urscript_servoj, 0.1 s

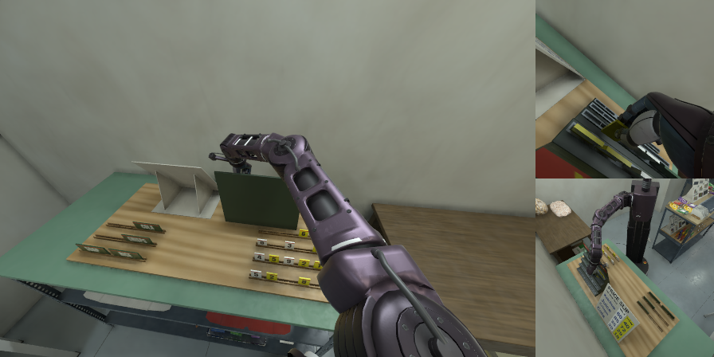R joints 96 29 -123 46 93 -62 67, 650 -297 206, -17 18 -97, 66 -71 -25, 0, tips 13 34 105, 20 46 106, 6 47 105, -8 35 47, -18 35 43. Torso joints 788. Base. Camera 122 -53 681, 63 -46 -63, -59 -81 0
servoj([1.6699, 0.5074, -2.1501, 0.8030, 1.6314, -1.0809, 1.1664])
rq_move(255)
set_thumb([0.013, 0.034, 0.105])
set_index([0.020, 0.046, 0.106])
set_middle([0.006, 0.047, 0.105])
set_ring([-0.008, 0.035, 0.047])
set_little([-0.018, 0.035, 0.043])
set_torso([0.788])
set_base([0.000, 0.000, 0.0000])

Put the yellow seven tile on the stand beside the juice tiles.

servoj([1.6532, 0.4923, -2.1631, 0.7853, 1.6392, -1.0753, 1.1802])
set_thumb([0.014, 0.045, 0.101])
set_index([0.019, 0.040, 0.103])
set_middle([0.005, 0.043, 0.103])
set_ring([-0.008, 0.036, 0.047])
set_base([0.000, 0.000, 0.0001])
